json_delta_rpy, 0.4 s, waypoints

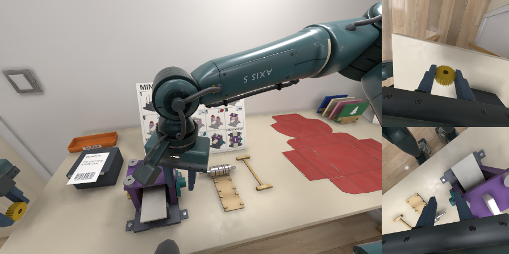R 304 -17 1024, -1 0 -100, 31 95 0, 37. L 332 383 952, 1 0 -100, 100 5 1, 37. Base. Head -8 35. Camera 115 -14 1305, 81 -11 -57, -14 -99 0

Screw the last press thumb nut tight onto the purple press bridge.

{"right": {"position": {"x": 24.3, "y": 16.5, "z": -0.2}, "rotation": {"roll": 0.5, "pitch": -0.2, "yaw": 0.0}, "grip": 0.34}, "left": {"position": {"x": 1.1, "y": 1.1, "z": -0.9}, "rotation": {"roll": -0.1, "pitch": 0.1, "yaw": 0.0}, "grip": 0.00}, "base": {"forward": 0.0, "left": 0.4, "turn_left": 0.0}}
